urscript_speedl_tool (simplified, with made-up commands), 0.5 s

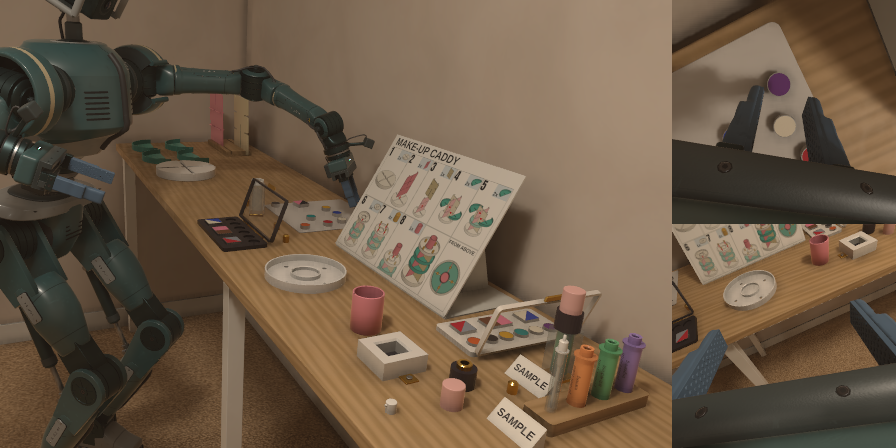R -371 284 1009, 92 35 19, 20 1 -98, 110. L 79 445 1597, 38 92 -7, -20 0 -98, 36. Base. Camera 509, 2 31 95, 100 -7 0

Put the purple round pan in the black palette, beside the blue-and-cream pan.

right: speedl(in_tool([0.000, 0.000, 0.000, 0.00, 0.00, 0.00]), a=5)
right: rq_move(0)
left: speedl(in_tool([0.005, -0.007, 0.016, 0.01, 0.00, -0.03]), a=5)
left: rq_move(172)
set_base([0.000, 0.000, 0.000])
